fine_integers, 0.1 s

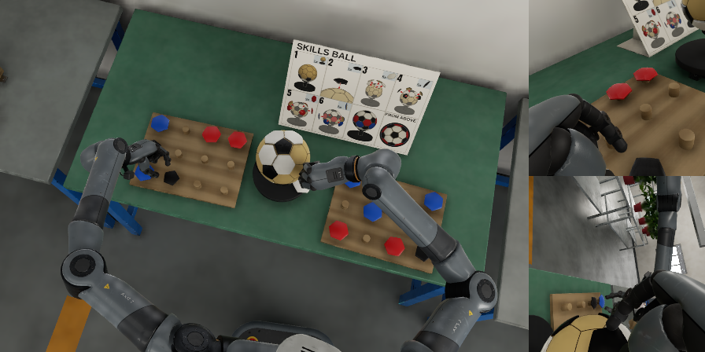R 572 10 1030, 44 44 -79, -54 83 16, 13, tips 16 26 124, 25 67 125, 6 45 64, -14 43 56. L 589 443 866, -18 -33 -92, -91 41 3, 17, tips 17 -23 124, 26 -69 125, 6 -44 75, -13 -40 66. Base. Camera 103 66 2334, 32 4 -95, 13 -99 0
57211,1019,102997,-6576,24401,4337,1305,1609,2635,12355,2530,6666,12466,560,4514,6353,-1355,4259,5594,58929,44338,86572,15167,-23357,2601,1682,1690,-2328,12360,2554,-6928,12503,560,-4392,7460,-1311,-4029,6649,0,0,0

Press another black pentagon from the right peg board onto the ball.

57489,1479,102393,-6940,24105,4263,0,1767,3362,12220,2531,5983,12288,560,4471,6355,-1334,4189,5662,58762,44005,85662,15589,-22757,2479,1683,1681,-2294,12405,2545,-6914,12539,560,-4414,7556,-1314,-3956,6643,0,1,-1
